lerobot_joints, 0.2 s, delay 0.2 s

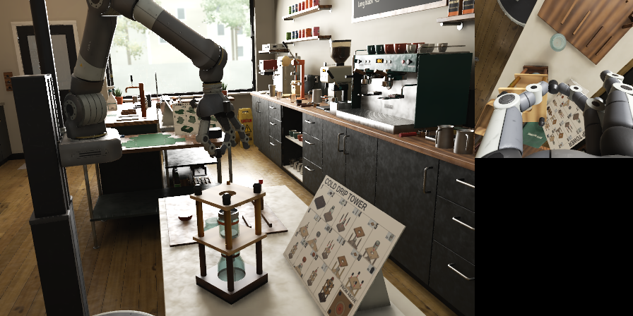R joints 53 21 10 104 -18 64 -86, 440 -359 1152, 4 2 -100, 90 44 5, 15, tips 0 -21 175, 30 95 177, 0 17 177, -30 94 176. Torso joints 886. Base. Camera 119 -1527 1427, 30 92 -25, 95 -32 -4
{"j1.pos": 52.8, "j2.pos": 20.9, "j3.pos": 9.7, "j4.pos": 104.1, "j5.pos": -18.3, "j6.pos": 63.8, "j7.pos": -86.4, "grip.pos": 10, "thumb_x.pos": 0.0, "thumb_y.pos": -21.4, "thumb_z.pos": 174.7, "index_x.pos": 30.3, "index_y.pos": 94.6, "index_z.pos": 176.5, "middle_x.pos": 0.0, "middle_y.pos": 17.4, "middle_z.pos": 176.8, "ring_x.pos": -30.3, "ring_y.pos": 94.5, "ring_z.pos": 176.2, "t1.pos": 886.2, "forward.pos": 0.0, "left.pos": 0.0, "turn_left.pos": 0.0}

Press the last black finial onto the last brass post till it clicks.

{"j1.pos": 55.3, "j2.pos": 28.2, "j3.pos": 7.9, "j4.pos": 92.4, "j5.pos": -20.4, "j6.pos": 69.1, "j7.pos": -92.6, "grip.pos": 0, "thumb_x.pos": 0.0, "thumb_y.pos": 5.5, "thumb_z.pos": 161.8, "index_x.pos": 30.3, "index_y.pos": 94.7, "index_z.pos": 175.7, "middle_x.pos": 0.0, "middle_y.pos": -22.9, "middle_z.pos": 153.5, "ring_x.pos": -30.3, "ring_y.pos": 94.4, "ring_z.pos": 176.2, "t1.pos": 886.2, "forward.pos": 0.0, "left.pos": 0.0, "turn_left.pos": 0.0}
